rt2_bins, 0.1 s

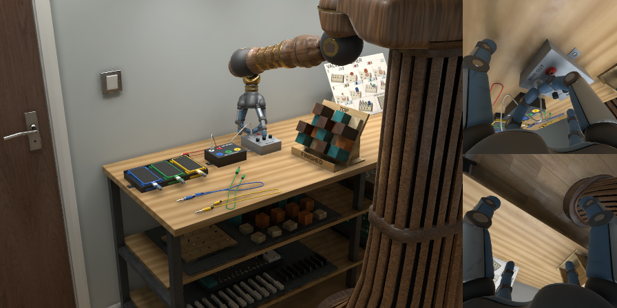R 411 -497 283, 0 0 -100, 0 100 0, 195, tips 0 -110 179, 109 0 179, 0 109 179, -109 0 179. L 758 229 60, -30 12 -95, 4 -99 -14, 3, tips 0 10 162, 116 0 177, 5 -13 164, -115 0 177. Base. Camera -1331 1165 938, 85 -34 -39, -38 -93 -1

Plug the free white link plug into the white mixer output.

0 128 128 128 128 128 128 0 128 128 128 128 128 128 128 128 128 128 128 128 128 128 128 128 128 128 255 128 128 128 128 128 128 128 128 128 128 128 128 128 128 128
